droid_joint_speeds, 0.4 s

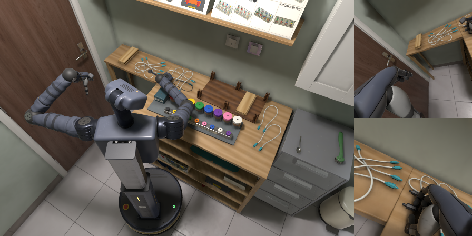R joints 55 17 -58 66 12 -69 83, 734 -137 858, 24 15 -96, 83 -54 12, 11, tips 18 29 106, 18 65 108, 6 43 74, -10 41 66, -21 39 60. L joints 75 76 -39 131 81 -97 49, 420 308 1149, 0 0 -100, -100 0 0, 96, tips 15 12 123, 21 -106 124, 4 -106 125, -13 -107 122, -28 -104 102. Torso joints 695. Base. Camera -589 -272 2204, 58 2 -81, 0 -100 -3

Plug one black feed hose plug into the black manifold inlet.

[0.00, -0.01, 0.01, 0.00, 0.05, -0.04, -0.02, 0.89, 0.000, 0.000, 0.000, 0.000, 0.000, 0.000, 0.000, 0.000, 0.000, 0.000, 0.000, 0.000, 0.000, 0.000, 0.000, 0.00, 0.00, 0.00, 0.00, 0.00, 0.00, 0.00, 0.00, 0.000, 0.000, 0.000, 0.000, 0.000, 0.000, 0.000, 0.000, 0.000, 0.000, 0.000, 0.000, 0.000, 0.000, 0.000, 0.000, 0.000, 0.000, 0.000]
